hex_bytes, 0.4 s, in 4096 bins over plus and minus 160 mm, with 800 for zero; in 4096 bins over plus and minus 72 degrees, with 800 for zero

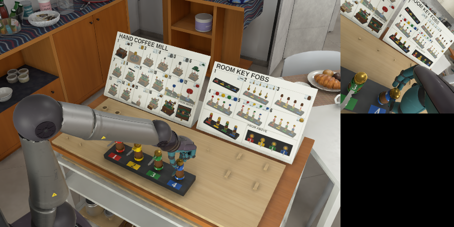R 18 837 814, -1 100 -1, 65 1 76, 28, tips 15 25 124, 24 69 125, 7 69 125, -10 40 66, -22 39 60. Base. Camera 1783, -1 61 79, 100 1 0

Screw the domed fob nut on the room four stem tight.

8098007FC805804460B40800800800800800800800800800800800800800800800800800800
